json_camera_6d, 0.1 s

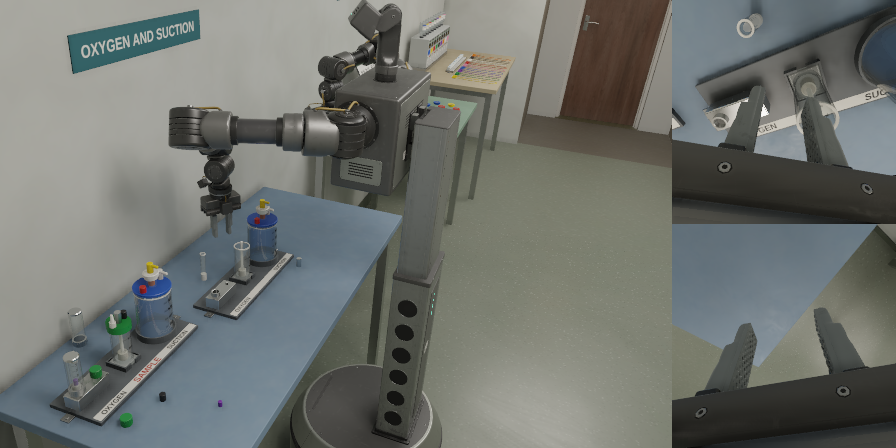R -27 -302 2258, -5 89 46, -46 -43 78, 52. L -348 22 1822, -5 89 46, 82 -22 53, 34. Base. Camera 1052, 6 -89 -46
{"right": {"position": [-0.027, -0.302, 2.258], "rotation": [-0.887, 0.169, -0.429, -0.458, -0.428, 0.779], "gripper": 0.052}, "left": {"position": [-0.348, 0.022, 1.822], "rotation": [-0.572, -0.402, 0.715, 0.818, -0.223, 0.530], "gripper": 0.034}, "base": [0.000, 0.000, 0.000]}

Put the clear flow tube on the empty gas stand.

{"right": {"position": [-0.028, -0.302, 2.259], "rotation": [-0.887, 0.170, -0.428, -0.458, -0.428, 0.779], "gripper": 0.052}, "left": {"position": [-0.396, 0.046, 1.837], "rotation": [-0.414, -0.436, 0.799, 0.909, -0.147, 0.391], "gripper": 0.034}, "base": [0.000, 0.000, 0.000]}
